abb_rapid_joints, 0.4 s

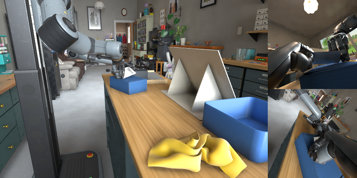R joints 5 58 -53 134 41 -38 -7, 355 -46 890, 7 17 -98, 34 92 18, 0, tips 15 46 121, 24 51 125, 6 50 123, -13 52 121. L joints -1 27 -17 87 136 -62 -91, 442 50 893, 10 -91 -40, -39 33 -86, 16, tips 26 -71 104, 29 -102 125, 6 -104 125, -13 -40 66. Torso joints 748. Base. Camera 194 -1040 1096, 25 93 -27, 97 -26 -1
T_ROB_R: MoveAbsJ [5.3,58.1,-53.2,134.1,40.7,-38.0,-7.3], vmax, fine, tool0;
T_ROB_R: g_MoveTo 0.0;
T_ROB_R: Set_thumb [15.3,46.2,121.1];
T_ROB_R: Set_index [23.8,51.0,124.6];
T_ROB_R: Set_middle [5.6,50.2,123.5];
T_ROB_R: Set_ring [-13.0,51.8,120.9];
T_ROB_L: MoveAbsJ [-1.3,27.2,-17.3,86.7,136.0,-61.7,-91.2], vmax, fine, tool0;
T_ROB_L: g_MoveTo 15.5;
T_ROB_L: Set_thumb [25.9,-71.1,104.5];
T_ROB_L: Set_index [28.6,-102.0,124.8];
T_ROB_L: Set_middle [5.6,-104.1,124.6];
T_ROB_L: Set_ring [-13.1,-40.4,66.4];
Set_torso [747.8];
Set_base [0.0,0.0,0.0];

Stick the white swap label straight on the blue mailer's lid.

T_ROB_R: MoveAbsJ [5.3,59.3,-52.6,135.2,41.6,-38.3,-7.0], vmax, fine, tool0;
T_ROB_R: Set_thumb [23.0,78.4,101.2];
T_ROB_R: Set_index [21.8,28.0,111.6];
T_ROB_R: Set_middle [5.6,39.4,117.2];
T_ROB_R: Set_ring [-13.5,52.2,120.9];
T_ROB_L: g_MoveTo 15.4;
T_ROB_L: Set_thumb [25.9,-71.4,104.2];
T_ROB_L: Set_index [28.6,-103.6,123.9];
T_ROB_L: Set_middle [5.6,-104.7,125.1];
T_ROB_L: Set_ring [-13.2,-40.4,66.5];
Set_base [-0.1,0.0,0.0];
